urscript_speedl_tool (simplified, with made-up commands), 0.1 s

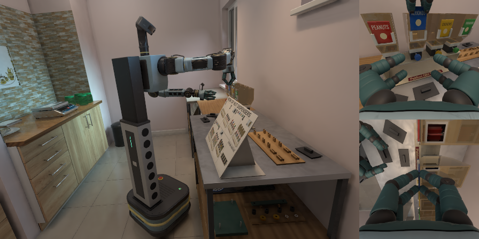R 357 204 1443, 3 100 0, 100 -3 1, 0, tips 19 -7 131, 19 7 131, -19 7 130, -19 -7 130. L 260 297 1471, 94 14 -30, -30 0 -95, 48, tips 19 32 115, 19 -32 115, -19 -32 115, -19 32 115. Base. Camera 494, -3 30 95, 100 9 0

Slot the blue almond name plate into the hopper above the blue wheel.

right: speedl(in_tool([-0.001, 0.003, 0.011, 0.02, -0.03, 0.00]), a=5)
right: rq_move(254)
right: set_thumb([0.000, 0.000, 0.000])
right: set_index([0.000, 0.000, 0.000])
right: set_middle([0.000, 0.000, 0.000])
right: set_ring([0.000, 0.000, 0.000])
left: speedl(in_tool([0.000, 0.000, 0.000, 0.00, 0.00, 0.00]), a=5)
left: rq_move(147)
left: set_thumb([0.000, 0.000, 0.000])
left: set_index([0.000, 0.000, 0.000])
left: set_middle([0.000, 0.000, 0.000])
left: set_ring([0.000, 0.000, 0.000])
set_base([0.000, 0.000, 0.00])
